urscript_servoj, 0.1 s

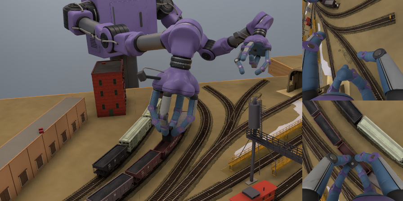R joints 75 -1 25 26 -124 -78, 807 -325 75, 0 -29 -96, -48 84 -26, 19, tips 0 -18 179, 22 0 178, 0 21 179, -21 0 178. L joints 24 37 98 116 -115 73, 622 294 87, 28 -65 -71, -94 -32 -7, 45, tips 0 33 179, 110 0 179, 0 -32 179, 26 0 114. Camera 1433 -802 464, -77 52 -35, 58 81 -6
servoj([1.3075, -0.0144, 0.4436, 0.4532, -2.1691, -1.3561]) # right
rq_move(230) # right
set_thumb([0.000, -0.018, 0.179]) # right
set_index([0.022, 0.000, 0.178]) # right
set_middle([0.000, 0.021, 0.179]) # right
set_ring([-0.021, 0.000, 0.178]) # right
servoj([0.4175, 0.6415, 1.7132, 2.0173, -2.0010, 1.2687]) # left
rq_move(196) # left
set_thumb([0.000, 0.033, 0.179]) # left
set_index([0.110, 0.000, 0.179]) # left
set_middle([0.000, -0.032, 0.179]) # left
set_ring([0.026, 0.000, 0.114]) # left

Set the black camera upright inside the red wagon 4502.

servoj([1.2977, -0.0145, 0.4505, 0.4485, -2.1614, -1.3587]) # right
rq_move(249) # right
set_thumb([0.000, -0.011, 0.175]) # right
set_index([0.011, 0.000, 0.173]) # right
set_middle([-0.001, 0.006, 0.171]) # right
set_ring([-0.010, 0.000, 0.173]) # right
set_ring([0.025, 0.000, 0.114]) # left
